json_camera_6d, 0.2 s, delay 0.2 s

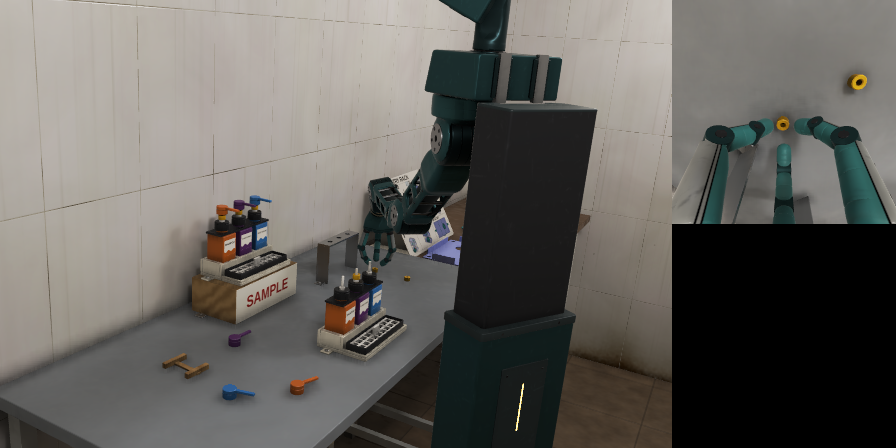R 121 107 2056, -6 96 27, -9 27 -96, 29, tips 0 -23 152, 20 11 153, -20 11 153. Base. Camera 702, 6 -96 -28
{"arm": {"position": [0.121, 0.107, 2.056], "rotation": [0.994, 0.083, -0.071, -0.091, 0.268, -0.959], "gripper": 0.029, "thumb": [0.000, -0.023, 0.152], "index": [0.020, 0.011, 0.153], "middle": [-0.020, 0.011, 0.153]}, "base": [0.000, 0.000, 0.000]}

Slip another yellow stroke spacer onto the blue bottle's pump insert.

{"arm": {"position": [0.120, 0.121, 2.061], "rotation": [0.994, 0.083, -0.071, -0.091, 0.270, -0.959], "gripper": 0.029, "thumb": [0.000, -0.023, 0.152], "index": [0.020, 0.011, 0.153], "middle": [-0.020, 0.012, 0.152]}, "base": [0.000, 0.000, 0.000]}
